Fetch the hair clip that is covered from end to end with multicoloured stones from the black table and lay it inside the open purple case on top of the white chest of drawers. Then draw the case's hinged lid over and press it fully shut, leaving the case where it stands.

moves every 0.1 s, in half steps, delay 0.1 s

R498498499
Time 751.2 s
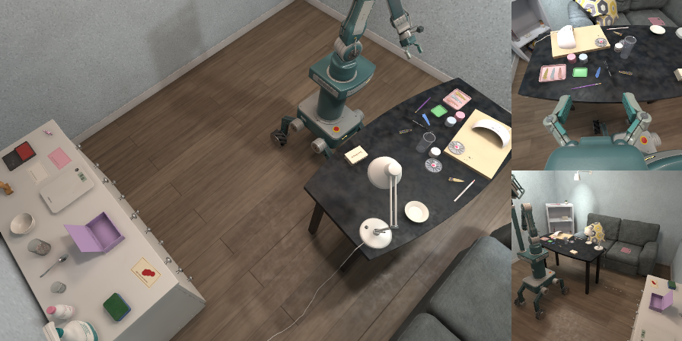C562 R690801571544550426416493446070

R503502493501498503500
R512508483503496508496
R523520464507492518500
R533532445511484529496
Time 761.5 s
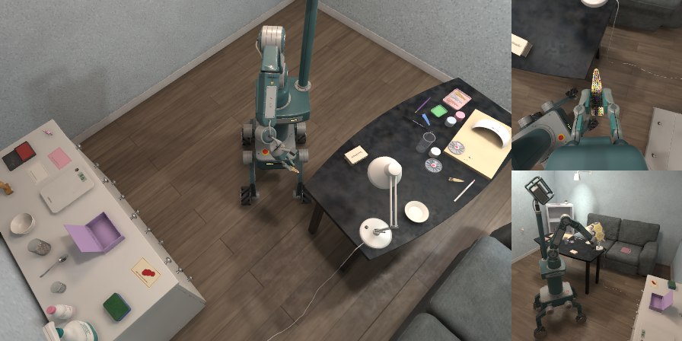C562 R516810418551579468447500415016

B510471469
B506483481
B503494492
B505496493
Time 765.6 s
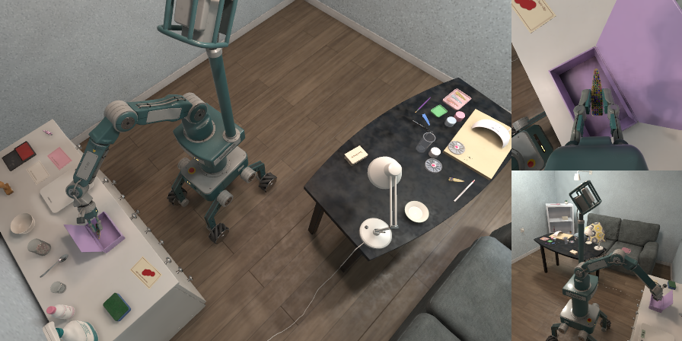C562 R315829357518580442405499470016

R512524488500498500500
R512532488
R508538493
R503540499
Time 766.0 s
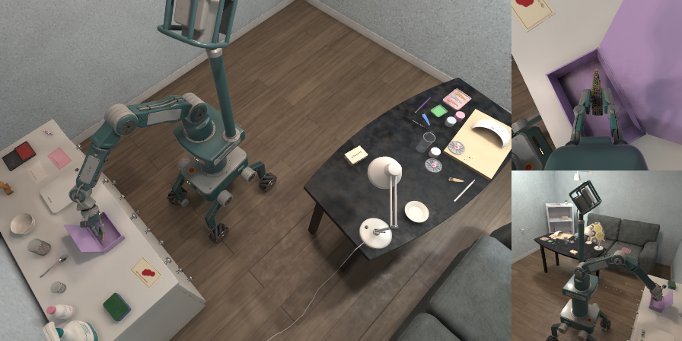C562 R318836354518580443405500469016

R502534501
R501526503
R499514502
R499508502500500500512
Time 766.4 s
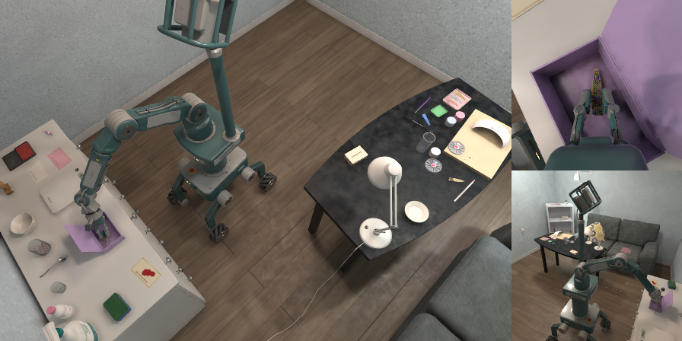C562 R318843354518580443405500469016

hold
hold
hold
hold
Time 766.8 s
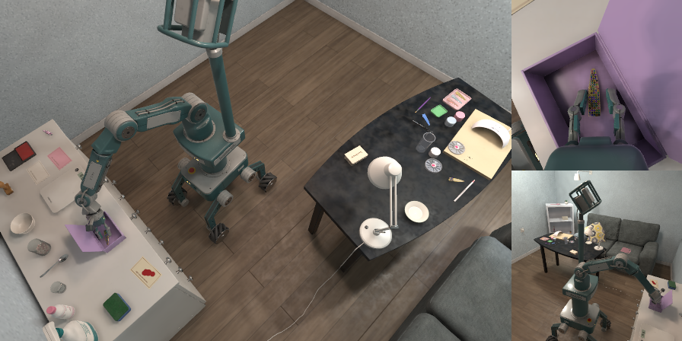C562 R318844354518580443405500469028

hold
R501484503
R501468503500498500500
R495440506498492505500
R491422511495486511516
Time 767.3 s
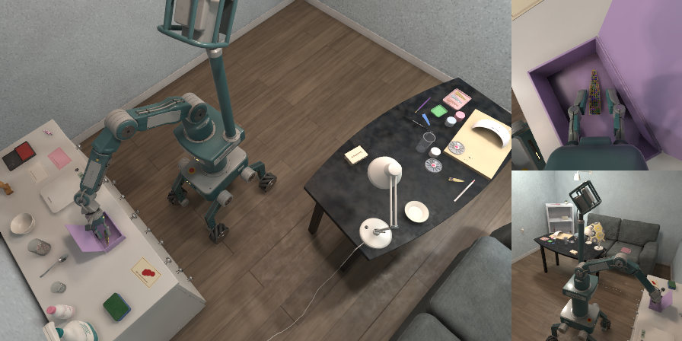C562 R318841354519580443405500469028

R487406510493478516500
R483400503491470520522
R478400490490468522500
R473410477490470522500
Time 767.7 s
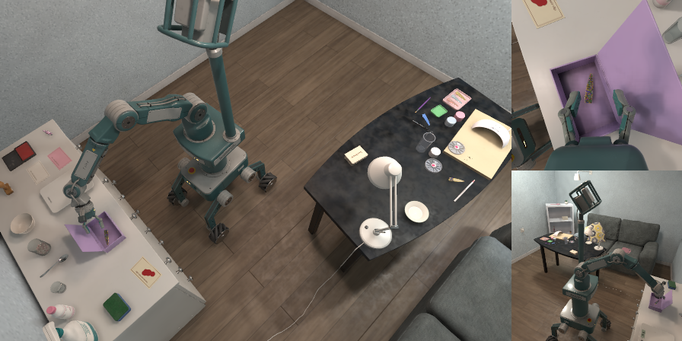C562 R315822355519579442412487454052

R462442463491478516500
R453476457494486508500
R461512465
R475536478499498502500
